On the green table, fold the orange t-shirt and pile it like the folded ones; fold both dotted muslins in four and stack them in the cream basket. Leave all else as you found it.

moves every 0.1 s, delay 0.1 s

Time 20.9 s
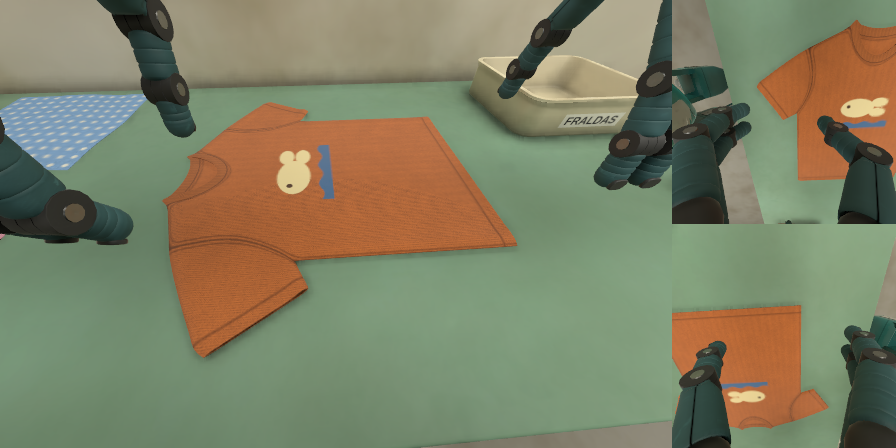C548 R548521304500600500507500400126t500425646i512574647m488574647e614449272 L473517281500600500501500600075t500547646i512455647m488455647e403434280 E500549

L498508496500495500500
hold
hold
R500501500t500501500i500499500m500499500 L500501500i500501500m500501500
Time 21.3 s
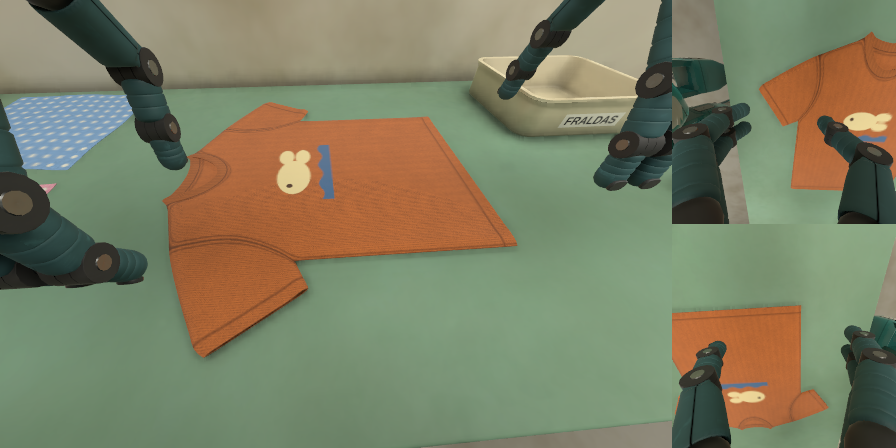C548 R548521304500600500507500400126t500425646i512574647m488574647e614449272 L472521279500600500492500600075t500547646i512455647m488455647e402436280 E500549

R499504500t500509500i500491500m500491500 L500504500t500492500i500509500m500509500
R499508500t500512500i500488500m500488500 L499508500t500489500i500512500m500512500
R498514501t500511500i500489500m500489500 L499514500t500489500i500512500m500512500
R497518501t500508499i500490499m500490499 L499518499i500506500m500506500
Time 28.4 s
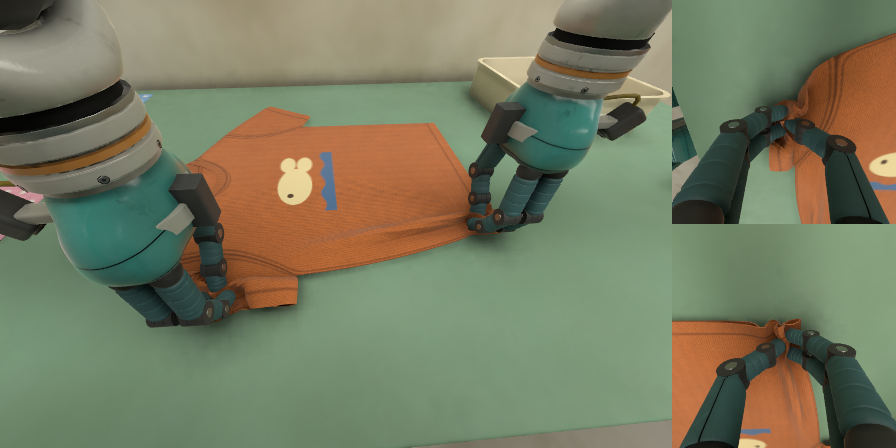C548 R545552304500600500508500400000t500494646i512509647m488509647e609466276 L471552279500600501493499600000t500509645i512497647m488496646e406458286 E500549

R501501499i500479490m500479490 L500500500i500521489
R501499499 L500496500m500518490
R501495500 L500491500
R501491500 L499487500
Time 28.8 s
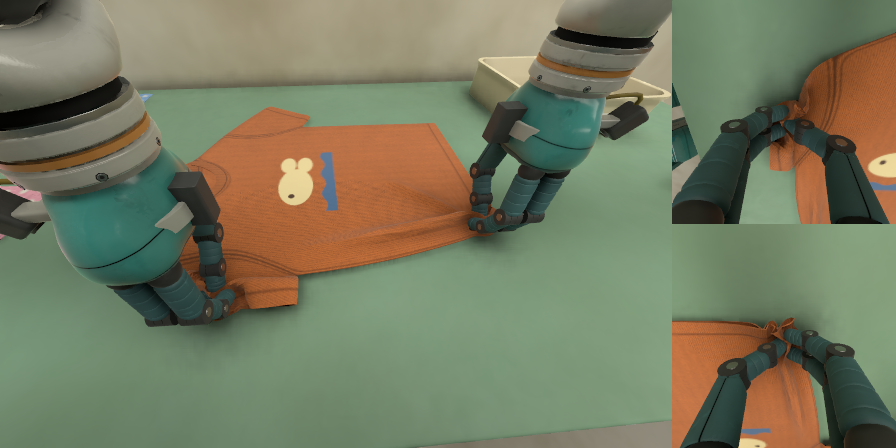C548 R545552304500600500508500400000t500495646i512508646m488509647e610465276 L471551278500600500492500600000t500508645i512497647m488497646e406457285 E500549

R500489499 L500485500
R500489499 L500484499
R500489499 L500484500e499485498
R500489498 L500484500e499485498
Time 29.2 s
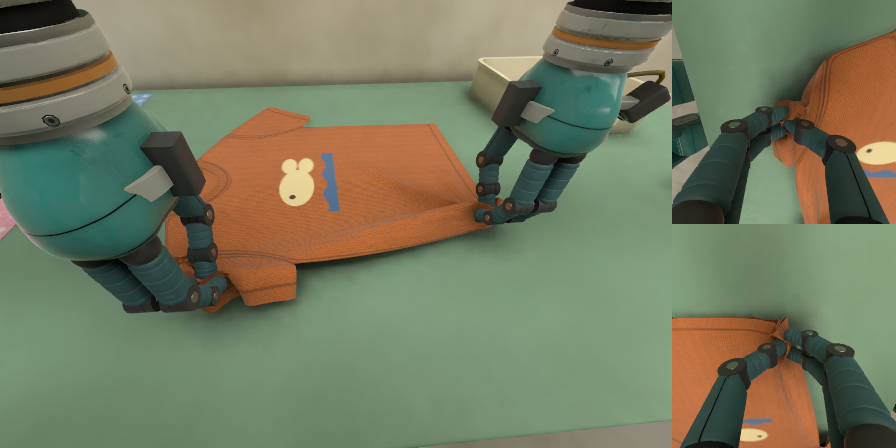C548 R546547304500600500508500400000t500495646i512508646m488509647e611462276 L471544278500600500492500600000t500508645i512497647m488497646e405451284 E500549

R500489498 L500484500e498487498
R500490497 L500484501
R500490496 L500484501
R501490496 L500483501
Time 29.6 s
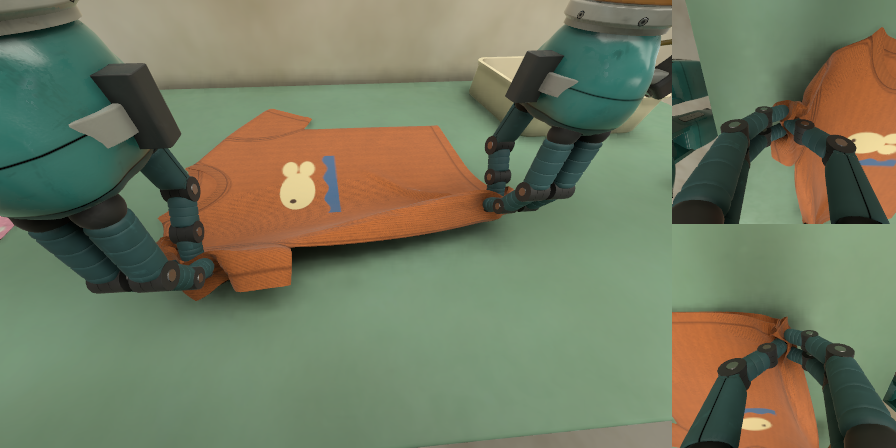C548 R546542303500600500508500400000t500495646i512508646m488509647e612459275 L471537279500600500492500600000t500508645i512497647m488497646e404446283 E500549

R501491496 L500484501
R500490495 L500484502
R500490495 L500484502
R500491494 L500484501
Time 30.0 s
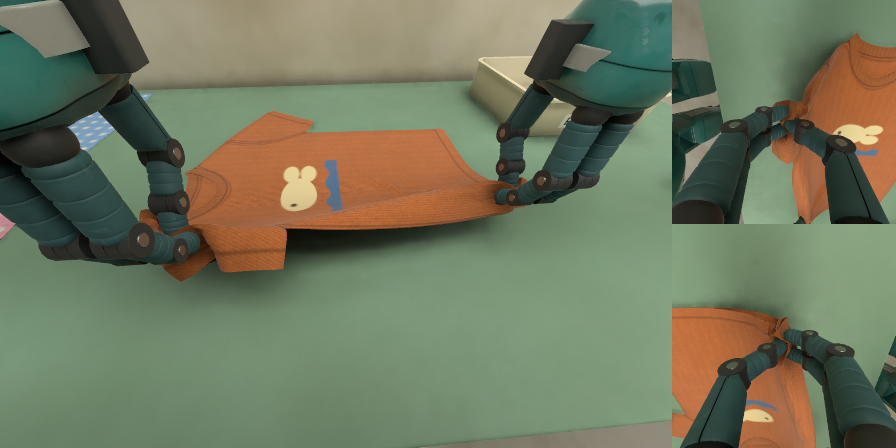C548 R546538301500600500508500400000t500495646i512508646m488509647e613458274 L471530279500600500493500600000t500508645i512497647m488497646e403442282 E500549

R501492494 L500484501
R501492494 L500486502
R500494495 L500489502
R500496497 L500493501
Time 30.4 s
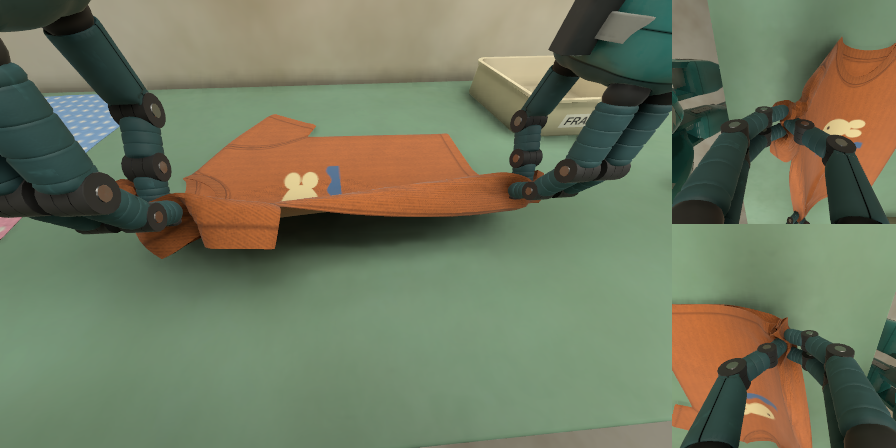C548 R546533298500600501508501400000t500495646i512508646m488509647e614455273 L471523280500600500493500600000t500508645i512497647m488497646e401437280 E500549

L500497500
L500499500
hold
hold
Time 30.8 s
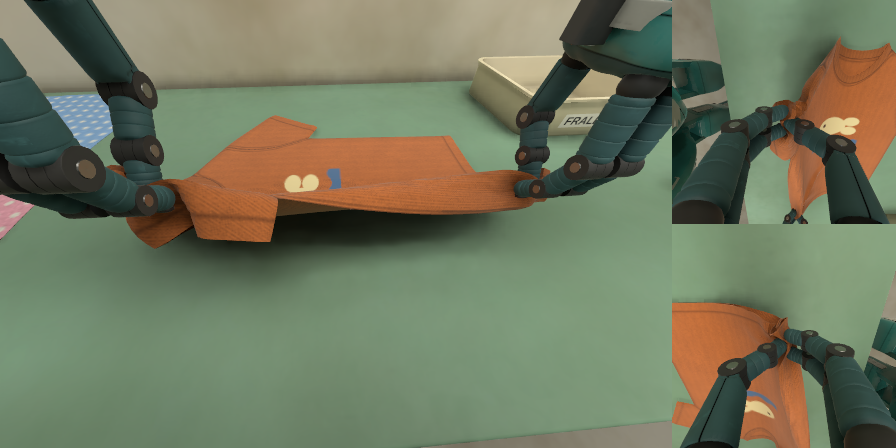C548 R546533298500600500508500400000t500495646i512508646m488509647e614455272 L471521280500600500493500600000t500508645i512497647m488497646e401437280 E500549

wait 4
R500498498 L500497500
R500495497 L500494499e500493498
R500491496 L500490499
R500489495 L500487498
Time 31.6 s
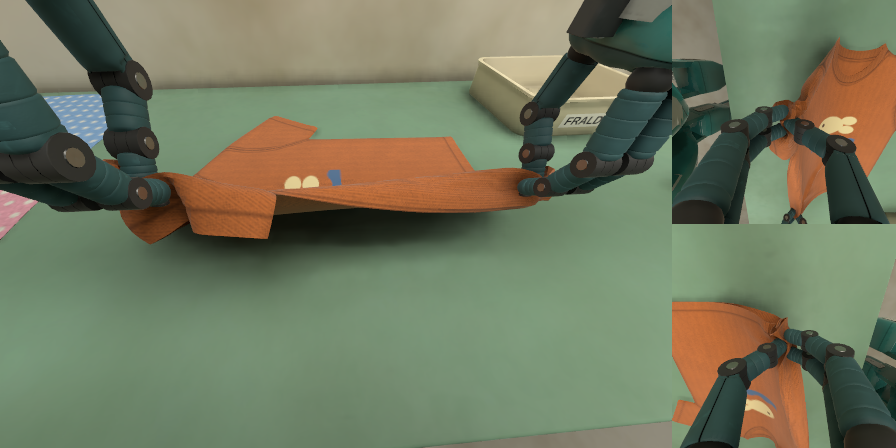C548 R546530297500600500508500400000t500495646i512508646m488509647e615454272 L471519280500600500493500600000t500508645i512497647m488497646e401434279 E500549

R499487494 L500483498
R499484492 L500480498
R500481492 L500478498
R500480491e502485495 L500477498
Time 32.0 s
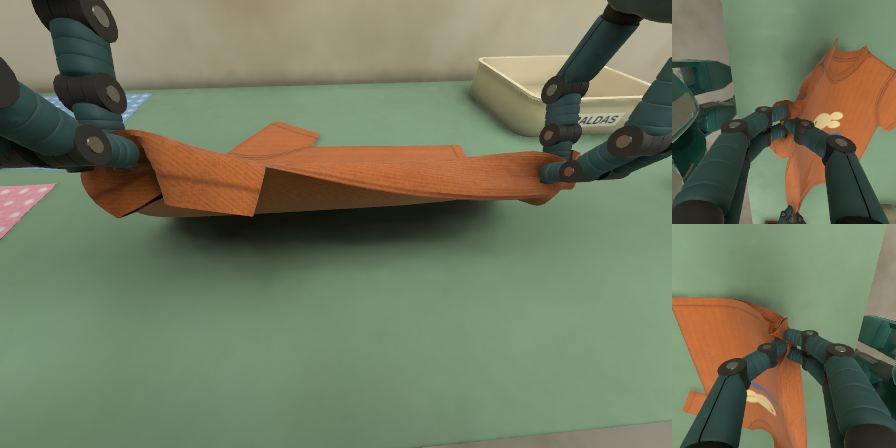C548 R546525294500600500508500400000t500495646i512508646m488509647e615451271 L471512279500600500492500600000t500508645i512497647m488497646e400431277 E500549

R499480491 L500476497
R499479492 L500476498
R500479492 L500477498
R500478492 L500475498
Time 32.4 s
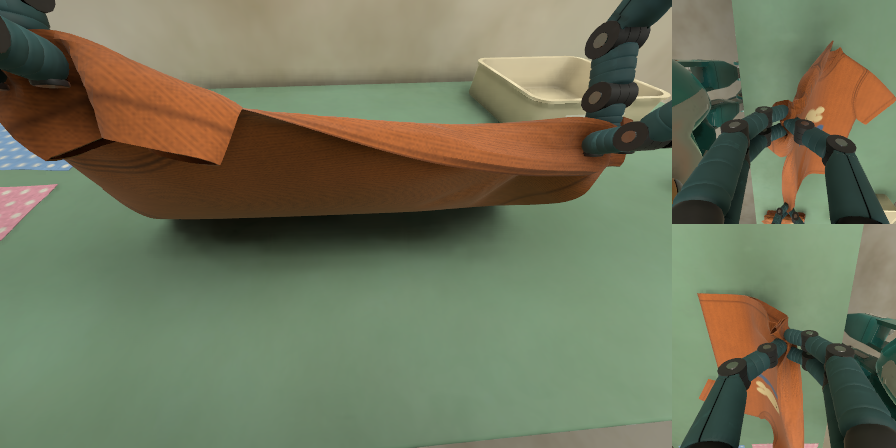C548 R546515290500600501508501400000t500495646i512508646m488509647e617444268 L471500278500600500493500600000t500508645i512497647m488497646e399425273 E500549

R500478493 L500475498
R500479493 L500476498e499486491
R499479494 L500476498
R500478495 L500476498
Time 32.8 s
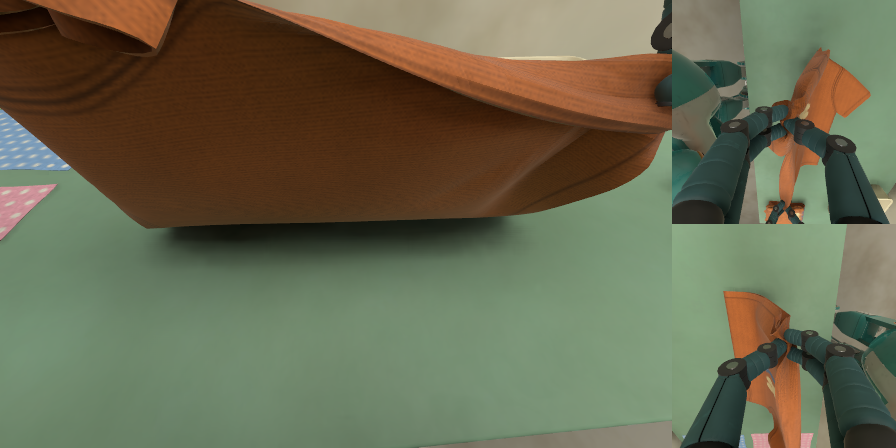C548 R546505287500600501508501400000t500495646i512508646m488509647e617440266 L471489277500600500493500600000t500508645i512497647m488497646e398419269 E500549

R500478495 L500476498
R500478495 L500476499
R499478495 L500476499
R500478496 L500476498
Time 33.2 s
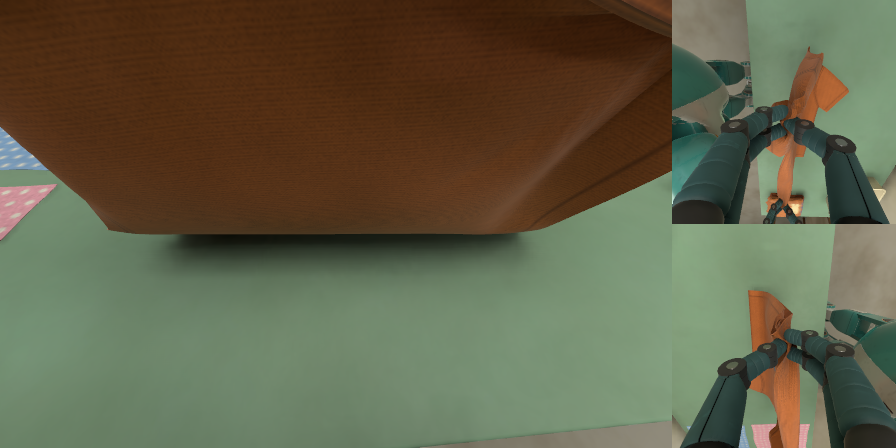C548 R546496285500600500508500400000t500495646i512508646m488509647e618436264 L471480276500600500493500600000t500508645i512497647m488497646e397416266 E500549

R500477496500501500500 L500476498
R500477496 L500475499
R500477496 L500475499
R500477496e499487495 L500476499
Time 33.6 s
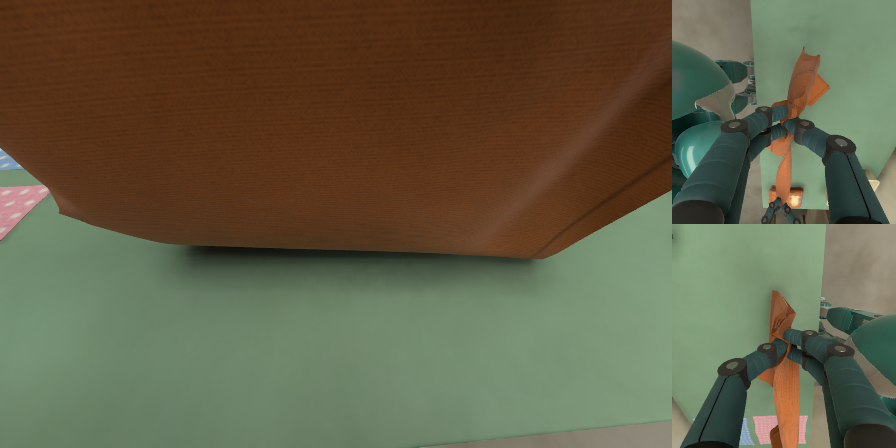C548 R546485283500600501507501400000t500495646i512508646m488509647e618431262 L471468275500600500493500600000t500508645i512497647m488497646e397412263 E500549

R500476497 L500476498e504489493
R500476497 L500476499
R500475497 L501475499
R500478497 L500477498
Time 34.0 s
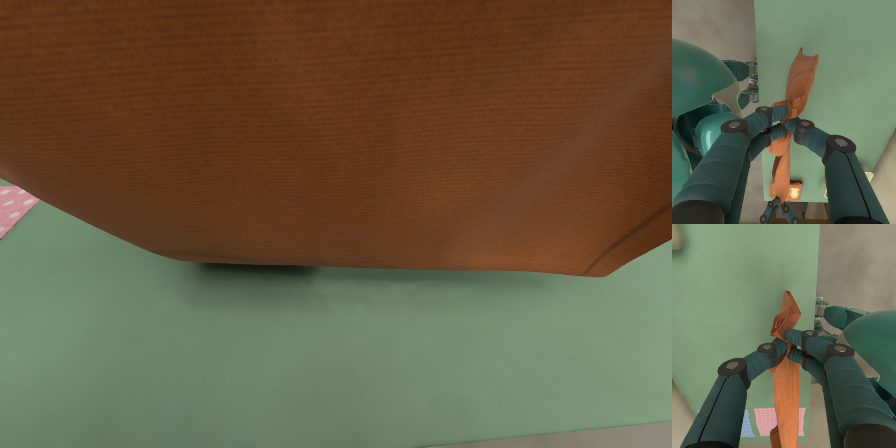C548 R546475281500600501507501400000t500495646i512508646m488509647e617426260 L471458275500600500493500600000t500508645i512497647m488497646e398408261 E500549

R500477497 L500476499
R500476497 L500476499
R500477498 L500477499
R499479499 L500479499
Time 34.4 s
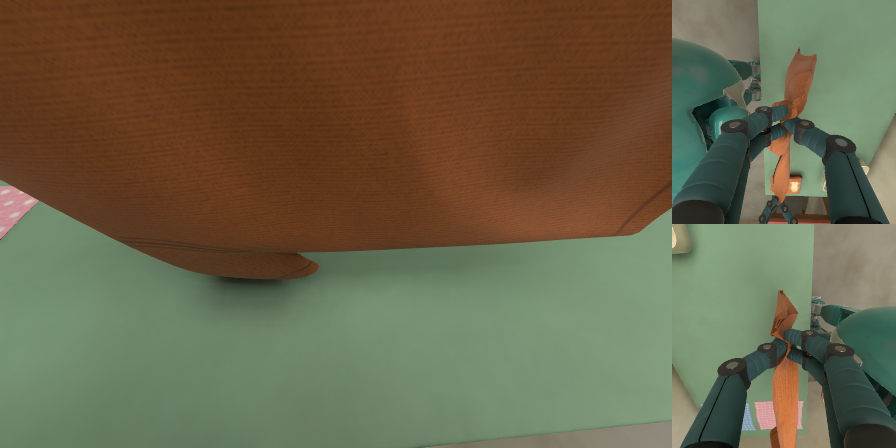C548 R546465280500600500507500400000t500495646i512508646m488509647e616423259 L471448274500600500493500600000t500508645i512497647m488497646e399405259 E500549

R500482499 L500482499
R500486499 L500485499
R500489500 L500489500
R500492500 L501493500
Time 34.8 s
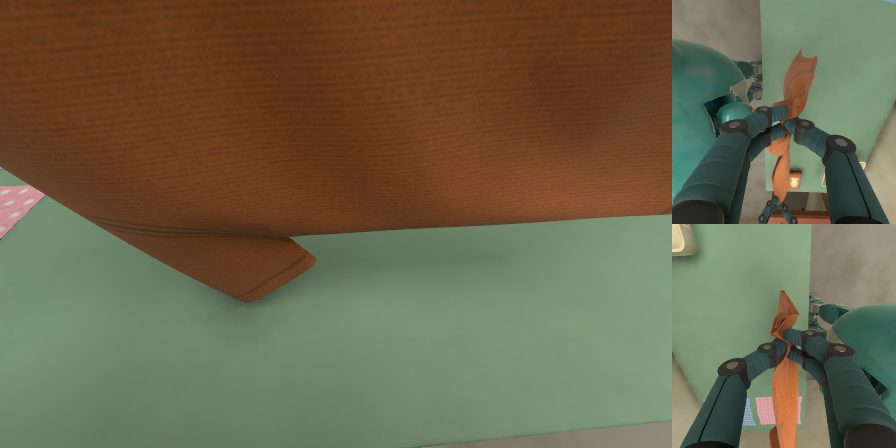C548 R546457280500600500508500400000t500495646i512508646m488509647e615420259 L471440274500600500493500600000t500508645i512497647m488497646e401403258 E500549

R500496500 L500496500
hold
L500500500
hold
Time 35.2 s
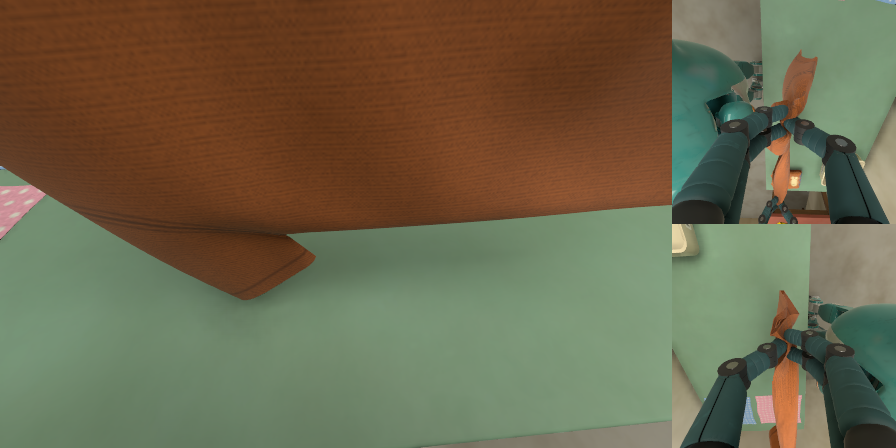C548 R546456279500600500508500400000t500495646i512508646m488509647e614419259 L471439274500600500493500600000t500508645i512497647m488497646e402403258 E500549

hold
hold
hold
hold
hold
